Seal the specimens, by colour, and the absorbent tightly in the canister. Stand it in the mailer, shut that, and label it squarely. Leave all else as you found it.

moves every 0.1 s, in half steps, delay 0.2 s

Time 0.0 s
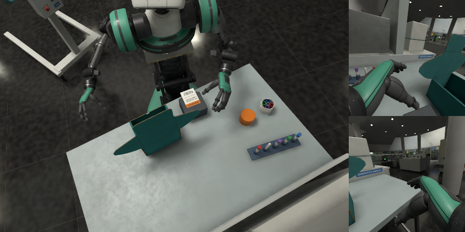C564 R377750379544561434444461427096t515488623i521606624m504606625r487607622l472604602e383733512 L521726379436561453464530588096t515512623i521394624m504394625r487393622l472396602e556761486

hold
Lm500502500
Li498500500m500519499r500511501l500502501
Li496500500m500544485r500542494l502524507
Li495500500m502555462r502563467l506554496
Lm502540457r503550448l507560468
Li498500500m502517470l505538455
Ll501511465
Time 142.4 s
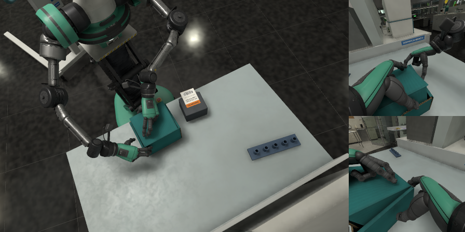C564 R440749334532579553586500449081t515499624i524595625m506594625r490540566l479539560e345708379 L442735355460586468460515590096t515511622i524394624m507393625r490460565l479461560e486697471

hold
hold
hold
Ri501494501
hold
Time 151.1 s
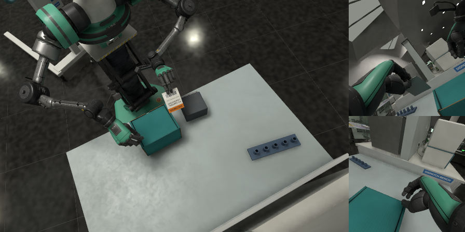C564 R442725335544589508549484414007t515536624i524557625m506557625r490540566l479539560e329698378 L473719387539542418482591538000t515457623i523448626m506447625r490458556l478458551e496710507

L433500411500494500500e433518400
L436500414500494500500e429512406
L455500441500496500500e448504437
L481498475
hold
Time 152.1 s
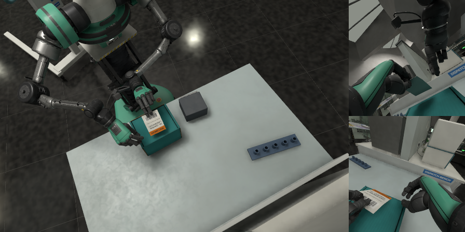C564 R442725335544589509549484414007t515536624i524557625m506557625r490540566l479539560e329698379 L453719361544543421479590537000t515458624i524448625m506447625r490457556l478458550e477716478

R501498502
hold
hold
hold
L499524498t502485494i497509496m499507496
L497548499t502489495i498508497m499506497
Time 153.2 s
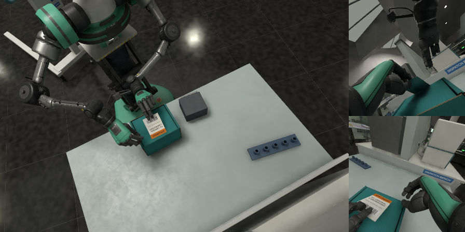C564 R442725335544589509549484414007t515536624i524557625m506557625r490540566l479539560e329698379 L452729362544543421479591537000t515459624i524448626m506447625r490457556l478458550e474719479

Lt501494498i499504498
Lt501495498
Ll500500501
L500498500500498500500
L498498501500496500500t501495499m499502499r500500501
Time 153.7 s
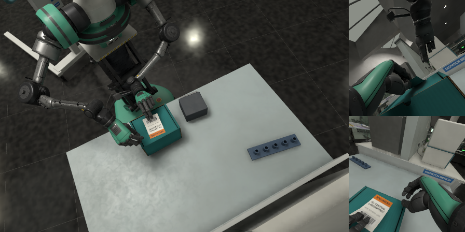C564 R442725335544589509549484414007t515536624i524557625m506557625r490540566l479539560e329698378 L451735364544543421479591537000t515459624i524448625m507447625r490457556l478458550e474720480

L496500499500492500500i499503499l501501501
L494500496500490500500
L492500496500490500500
L492498496500490500500
L493500498500490500500
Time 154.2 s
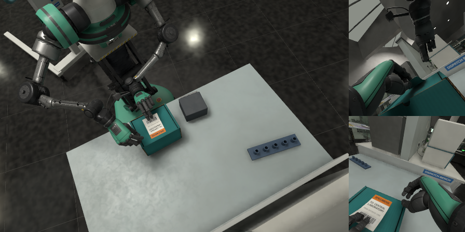C564 R442725335544589509549484414007t515536624i524557625m506557625r490540566l479539560e329698378 L450735364548543423477590536000t515459624i523448625m506447625r490457557l478459552e471721478

hold
hold
L500498500
hold
hold
hold
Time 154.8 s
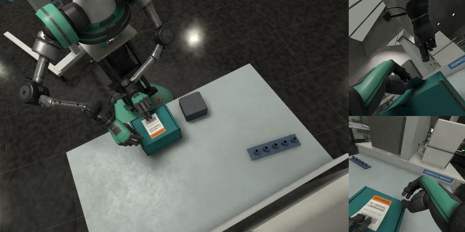C564 R442725335544589509549484414007t515536624i524557625m506557625r490540566l479539560e329698378 L449735363553543426475590535000t515459624i523448626m506447625r490457557l478459552e467722476

R531512523 L503500501500502500500
R562524547 L505500503500504500500
R578532558
R572534552
R549538541
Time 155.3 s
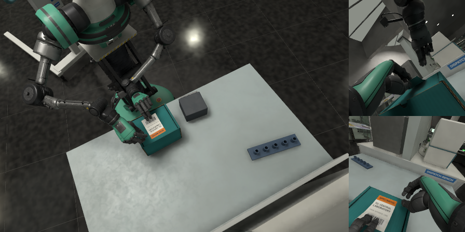C564 R448728340544589509549485414007t515536624i524557625m506557625r490540566l479539560e333702379 L449735363552543426476590535000t515459624i523448626m506447625r490457557l478459552e468722477

R523540524
R506534511
R501526504
R501514502
hold
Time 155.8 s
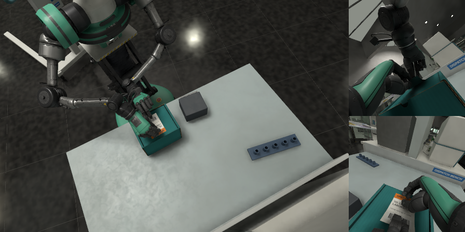C564 R459737348544590509549484414007t515536624i524557625m506557625r490540566l479539560e342710381 L450735363551543425476590535000t515459624i523448626m506447625r490457557l478459552e468722477

R500502500m500501500
hold
R500502500
R500506500
R500510500m500501501
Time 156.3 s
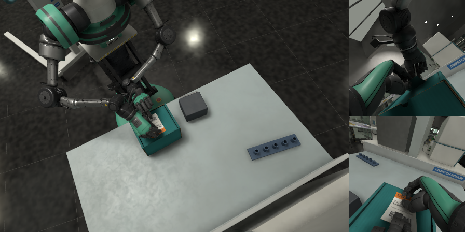C564 R459739348544589509549484414006t515536624i524557625m506557625r490540566l479539560e342710381 L450735363551543425476590535000t515459624i523448626m506447625r490457557l478459552e468722477

hold
R500510500
Lt500495499
Rm500502502
Lt500497499i500503499m500502499
Lt500499500i500501500m500501500
